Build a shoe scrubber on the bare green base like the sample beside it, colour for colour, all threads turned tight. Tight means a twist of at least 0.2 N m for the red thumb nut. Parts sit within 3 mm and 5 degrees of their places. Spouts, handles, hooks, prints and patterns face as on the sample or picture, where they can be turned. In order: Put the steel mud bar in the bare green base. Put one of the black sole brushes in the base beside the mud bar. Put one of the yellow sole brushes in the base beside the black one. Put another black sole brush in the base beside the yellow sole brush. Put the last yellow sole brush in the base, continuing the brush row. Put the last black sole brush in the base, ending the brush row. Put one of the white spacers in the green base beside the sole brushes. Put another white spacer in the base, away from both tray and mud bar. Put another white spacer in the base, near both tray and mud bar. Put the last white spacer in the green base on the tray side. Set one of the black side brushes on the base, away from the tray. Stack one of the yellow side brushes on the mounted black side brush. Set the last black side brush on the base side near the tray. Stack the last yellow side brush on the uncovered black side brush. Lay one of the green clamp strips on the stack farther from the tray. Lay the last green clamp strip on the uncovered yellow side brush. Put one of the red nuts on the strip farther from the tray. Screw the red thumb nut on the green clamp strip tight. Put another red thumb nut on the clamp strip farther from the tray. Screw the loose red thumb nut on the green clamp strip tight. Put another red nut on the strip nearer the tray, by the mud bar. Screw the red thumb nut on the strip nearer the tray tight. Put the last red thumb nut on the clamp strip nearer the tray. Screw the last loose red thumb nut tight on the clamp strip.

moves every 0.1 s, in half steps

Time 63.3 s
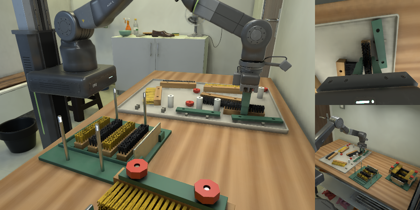C523 R563568408500600500468500405023e499459452

R498472499
R499448502
R496432500500502500500
R479432497500508500500
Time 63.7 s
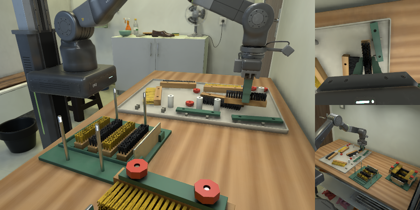C523 R563556408500600499467500406023e496453454

R460444490500516500500
R437460483502524501500
R419470479502532501500
R409474477500536500500
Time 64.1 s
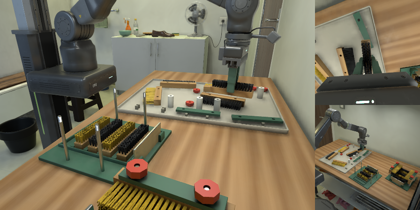C523 R548548404500600500448500414023e487442452

R406474475500538500500
R406476475500538500500
R407476476500536500500
R407474476499536502500
